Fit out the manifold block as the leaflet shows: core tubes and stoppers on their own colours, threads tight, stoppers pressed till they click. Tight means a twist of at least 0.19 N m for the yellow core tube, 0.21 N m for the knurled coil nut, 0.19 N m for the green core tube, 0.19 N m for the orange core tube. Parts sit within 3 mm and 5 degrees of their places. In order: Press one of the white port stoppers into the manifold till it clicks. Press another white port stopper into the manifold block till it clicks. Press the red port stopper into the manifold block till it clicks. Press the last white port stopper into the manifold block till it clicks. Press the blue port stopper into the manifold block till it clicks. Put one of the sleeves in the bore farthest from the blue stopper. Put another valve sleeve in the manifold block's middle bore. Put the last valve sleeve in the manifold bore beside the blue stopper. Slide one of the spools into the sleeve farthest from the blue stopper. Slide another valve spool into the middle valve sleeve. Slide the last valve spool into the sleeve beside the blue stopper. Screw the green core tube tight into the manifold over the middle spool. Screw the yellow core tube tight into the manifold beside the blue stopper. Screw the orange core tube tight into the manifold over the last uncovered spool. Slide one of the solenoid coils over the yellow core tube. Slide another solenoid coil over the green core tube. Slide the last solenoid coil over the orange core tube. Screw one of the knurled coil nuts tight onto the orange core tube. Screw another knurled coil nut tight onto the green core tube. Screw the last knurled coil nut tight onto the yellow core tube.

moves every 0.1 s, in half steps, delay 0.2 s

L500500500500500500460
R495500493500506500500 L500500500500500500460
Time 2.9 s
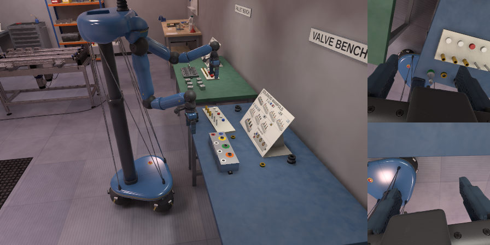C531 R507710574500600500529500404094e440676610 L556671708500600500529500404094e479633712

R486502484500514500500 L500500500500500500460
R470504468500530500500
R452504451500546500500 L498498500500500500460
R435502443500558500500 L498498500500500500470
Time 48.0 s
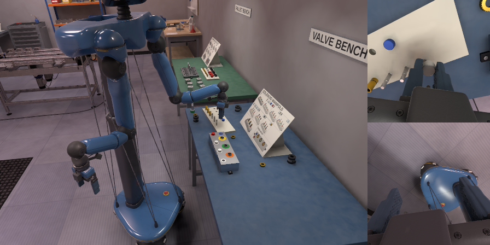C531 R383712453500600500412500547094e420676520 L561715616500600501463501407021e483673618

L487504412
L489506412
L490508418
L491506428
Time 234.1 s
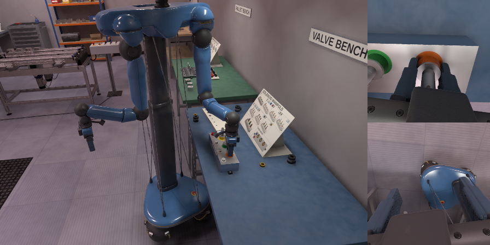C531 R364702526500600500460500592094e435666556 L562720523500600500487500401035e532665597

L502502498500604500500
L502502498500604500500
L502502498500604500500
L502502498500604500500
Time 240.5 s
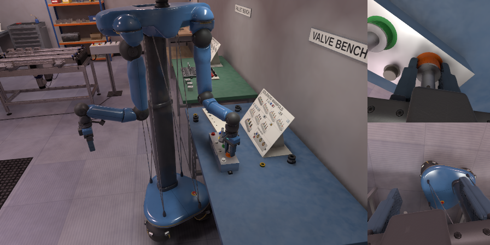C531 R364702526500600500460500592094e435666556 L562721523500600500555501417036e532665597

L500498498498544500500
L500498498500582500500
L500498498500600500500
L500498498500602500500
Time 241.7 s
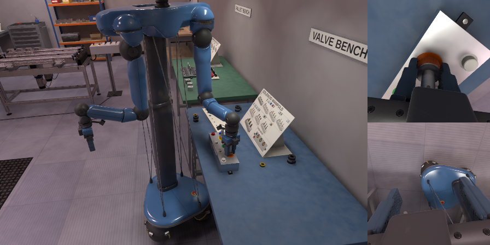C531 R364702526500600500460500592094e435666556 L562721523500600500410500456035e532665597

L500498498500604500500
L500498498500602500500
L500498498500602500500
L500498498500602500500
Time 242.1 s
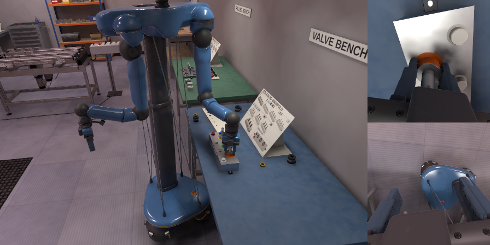C531 R364702526500600500460500592094e435666556 L562721523500600500406500533035e532665597

L500498498500602500500
L500498498500602500500
L500498498500604500500
L500496498500604500500
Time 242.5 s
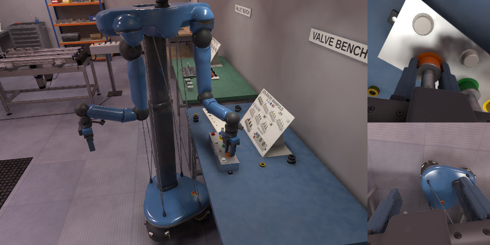C531 R364702526500600500460500592094e435666556 L562721523500600500456500590035e532665597

L500496498500602500500
L500496498500602500500
L500496498500602500500
L500496498500596500500
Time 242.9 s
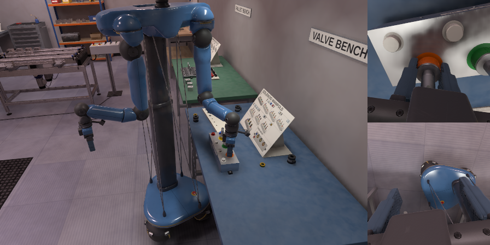C531 R364702526500600500460500592094e435666556 L562721523500600500532500595036e532665597

L500496498500560500500
hold
hold
hold
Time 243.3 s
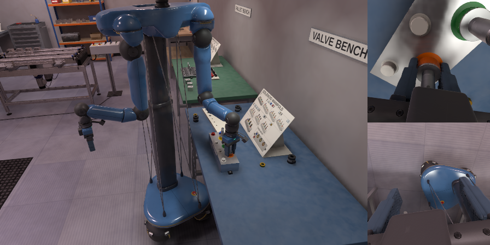C531 R364702526500600500460500592094e435666556 L562721523500600500583500556035e532665597

L500496498500500500515
L500496498500500500509
hold
hold
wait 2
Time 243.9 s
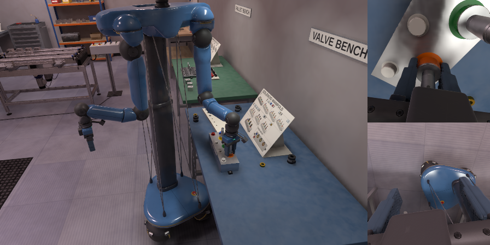C531 R364702526500600500460500592094e435666556 L562721523500600500584500555042e532665597

L500500502500474500500
L500500502500430500500
L500500500500402500500
L500500500500392500500
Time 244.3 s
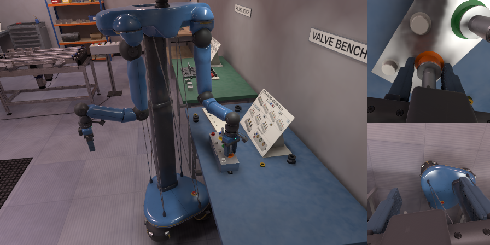C531 R364702526500600500460500592094e435666556 L562720523500600500579500561044e532665597

L500500500500392500500
L500500500500392500500
L500500500500392500500
L500500502500392500500
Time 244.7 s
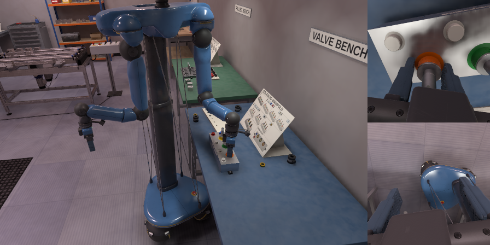C531 R364702526500600500460500592094e435666556 L562721523500600500513500599044e532665597

L500500502500392500500
L500498500500392500500
L500498500500392500500
L500500500500392500500
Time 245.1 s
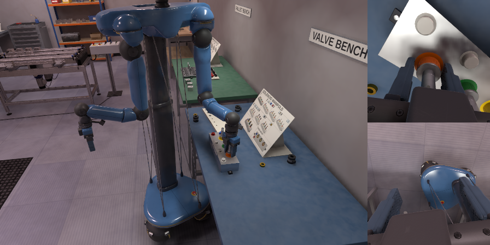C531 R364702526500600500460500592094e435666556 L562721523500600500435500576044e532665597

L500500500500392500500
L500500500500392500500
L500500500500392500500
L500498500500392502500
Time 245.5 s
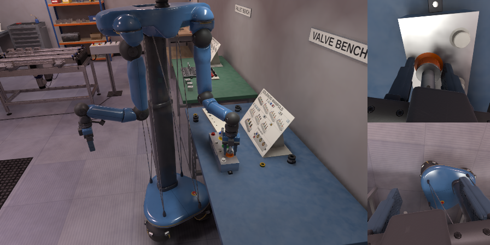C531 R364702526500600500460500592094e435666556 L562721523501600500400501504044e532665597

L500498500500392502500
L500500500500392500500
L500500500500392500500
L500500500500392500500
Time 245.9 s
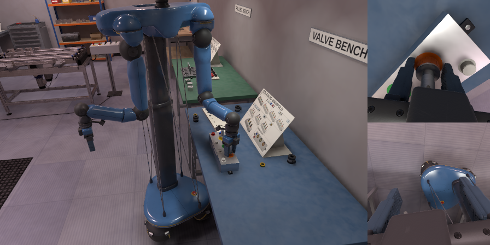C531 R364702526500600500460500592094e435666556 L562720523500600500430500429044e532665597

L500500500500392500500
L500500500500392500500
L500500500500408500500
L500500500500436500500
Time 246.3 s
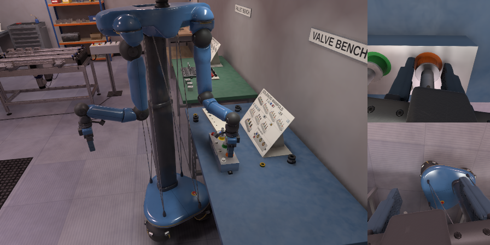C531 R364702526500600500460500592094e435666556 L562721523500600500505500400044e532665597

L500500500500464500500
L500500502500486500500
hold
L500500500
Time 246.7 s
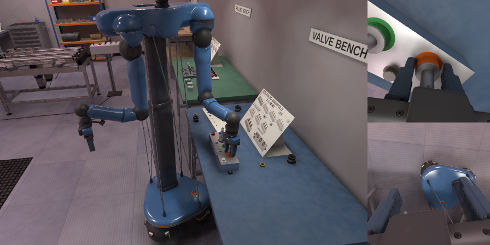C531 R364702526500600500460500592094e435666556 L562721523499600500554500416044e532665597

hold
L500500500500500500460
L500500500500500500460
L500500500500500500460
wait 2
L500498498498500500464
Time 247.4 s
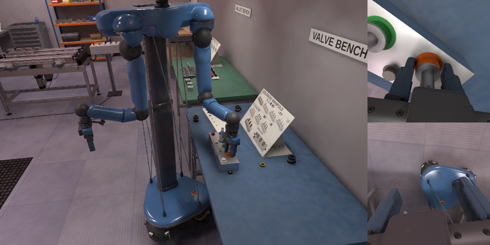C531 R364702526500600500460500592094e435666556 L562721523500600500555500416044e532665597

hold
hold
L500498498500524500500
L500498498500564500500
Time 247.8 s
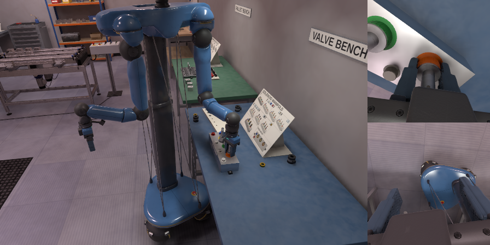C531 R364702526500600500460500592094e435666556 L562721523499600500555501416036e532665597

L500498498500592500500
L502498498500602500500
L502498498498604500500
L500498498498604500500
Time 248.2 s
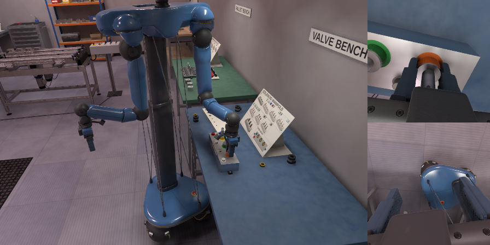C531 R364702526500600500460500592094e435666556 L562721523499600500507501400035e532665597

L500498498500604500500
L500498498500604500500
L500498498500604500500
L500498498500604500500
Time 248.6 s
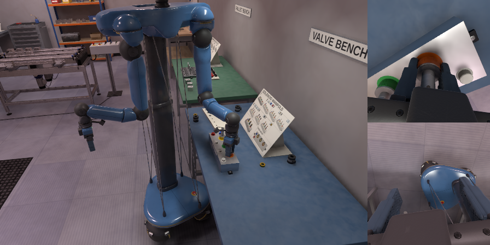C531 R364702526500600500460500592094e435666556 L562721524500600501434500425036e532665597

L500498498500604500500
L500498498500604500500
L500498498500604500500
L500498498500604500500
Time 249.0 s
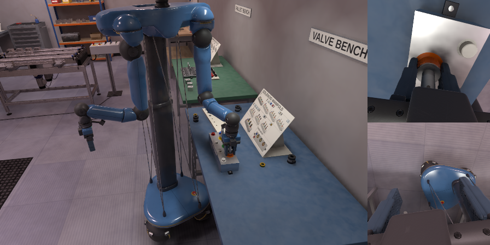C531 R364702526500600500460500592094e435666556 L562721524500600501400500493035e532665597

L500498498500604500500
L500498498500604500500
L500498498500604500500
L500498498500604500500
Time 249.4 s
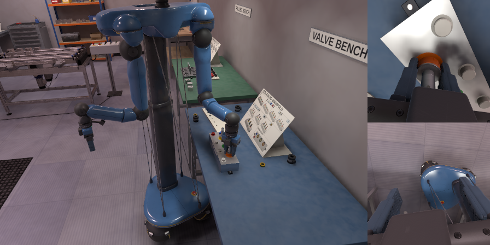C531 R364702526500600500460500592094e435666556 L562721524501600500425500566035e532665597

L500498498500602500500
L500498498500602500500
L500498498500604500500
L500498498500604500500
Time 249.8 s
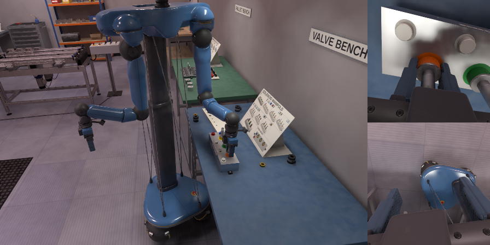C531 R364702526500600500460500592094e435666556 L562721523501600500493500600035e532665597

L500496498500604500500
L500496498500604500500
L500496498500578500500
L500496498500538500500
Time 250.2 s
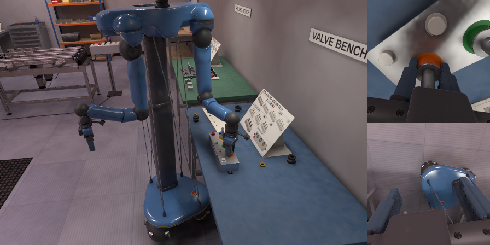C531 R364702526500600500460500592094e435666556 L562721523500600499566500575035e531665597

hold
hold
L500496498500498500514
L500496498500498500509
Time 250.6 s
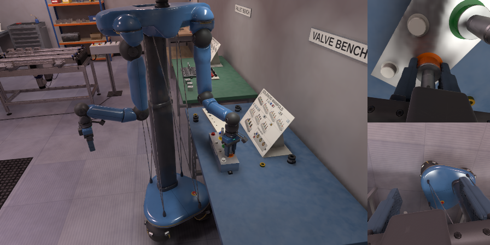C531 R364702526500600500460500592094e435666556 L562721523500600499584500555035e532665597

hold
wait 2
L500500502
L500500502500494500500
L500500502500458500500
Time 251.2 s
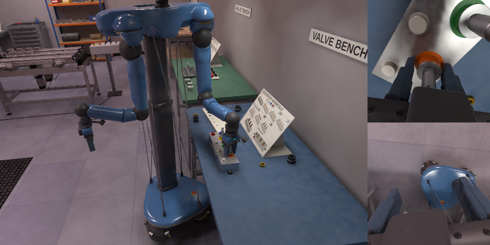C531 R364702526500600500460500592094e435666556 L562721523500600499584500555044e532665597

L500500502500420500500
L500500500500404500500
L500500500500402500500
L500500500500402500500
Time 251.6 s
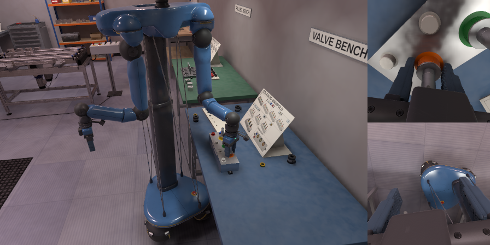C531 R364702526500600500460500592094e435666556 L562721523500600499562500578044e532665597

L500500500500402500500
L500500500500402500500
L500500500500402500500
L500500500500402500500
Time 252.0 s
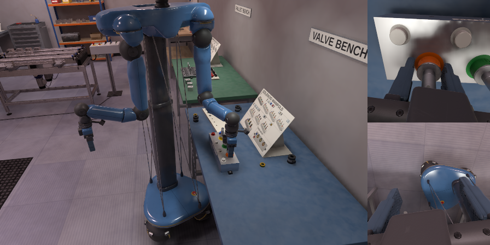C531 R364702526500600500460500592094e435666556 L562721523501600500492500600044e532665597

L500498500500400500500
L500498500500400502500
L500500500500402500500
L500500502500402500500
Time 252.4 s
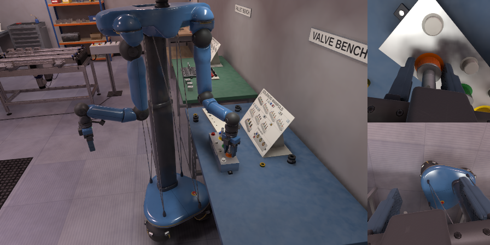C531 R364702526500600500460500592094e435666556 L562721523501600500426500567044e532665597

L500500500500402500500
L500500500500402500500
L500498500500402500500
L500500502500400500500
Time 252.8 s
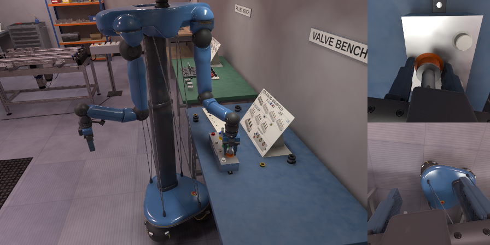C531 R364702526500600500460500592094e435666556 L562721523500600500400500498044e532665597

L500500500500400500500
L500500500500402500500
L500498500500406500500
L500500500500428500500
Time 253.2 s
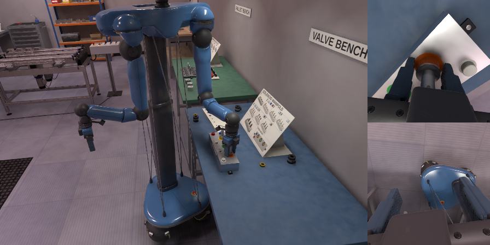C531 R364702526500600500460500592094e435666556 L562721523500600501429501430044e532665597

L500502500498454500500
L500502500498476500500
hold
hold
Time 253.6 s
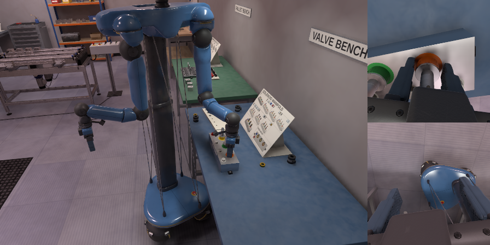C531 R364702526500600500460500592094e435666556 L562721523500600500477500403044e532665597

L500498500500500500460
L500498500500500500460
L500500500500500500460
hold
L500500500500500500465
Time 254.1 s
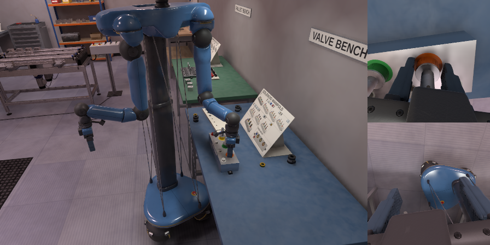C531 R364702526500600500460500592094e435666556 L562721523500600500480500402044e532665597

hold
L500500500500508500500
L500500500500544500500
L500500500500582500500
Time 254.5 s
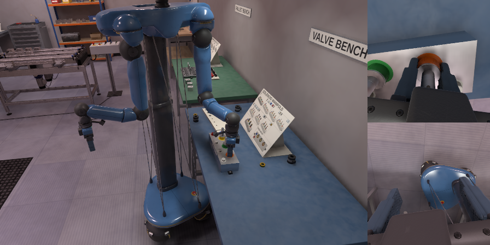C531 R364702526500600500460500592094e435666556 L562721523500600500480500402035e532665597

L500500500500598500500
L500500500500600500500
L500500500500600500500
L500500500500600500500
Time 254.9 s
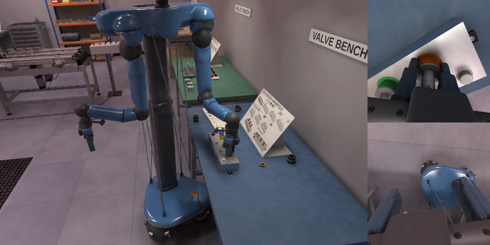C531 R364702526500600500460500592094e435666556 L562721523500600500434500425035e532665597

L500500500500600500500
L500500500500600500500
L500500500500602500500
L500500500500602500500
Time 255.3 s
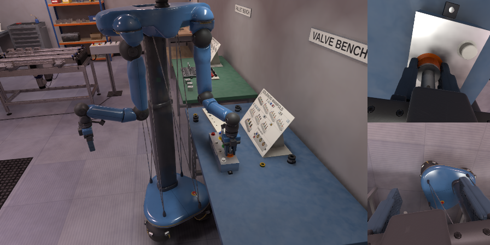C531 R364702526500600500460500592094e435666556 L562721523500600500400500491035e532665597

L502498500500600500500
L502498500500600500500
L502498500500600500500
L502498500500600500500
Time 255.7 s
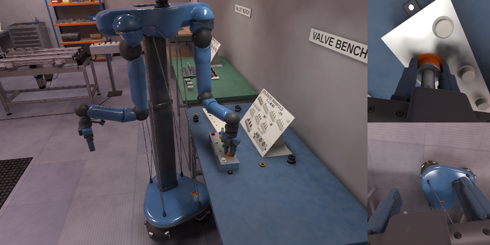C531 R364702526500600500460500592094e435666556 L562721523500600500423500564035e532665597

L502498498500600500500
L502498498500602500500
L502498498500600500500
L502498498500594500500
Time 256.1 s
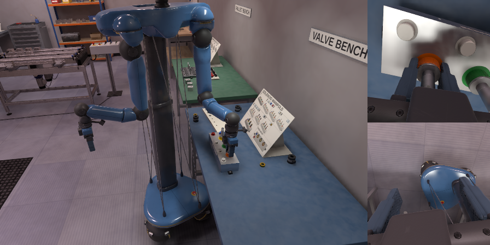C531 R364702526500600500460500592094e435666556 L562721523500600500489500599035e532665597

L502498498500558498500
L502498498500522498500
hold
hold
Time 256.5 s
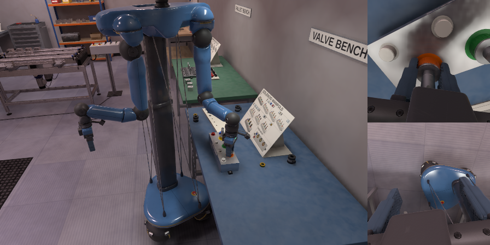C531 R364702526500600500460500592094e435666556 L562721524500600500549500587035e532665597

L502498498500522500500
L502498498500540500500
L502498498500530500500
hold
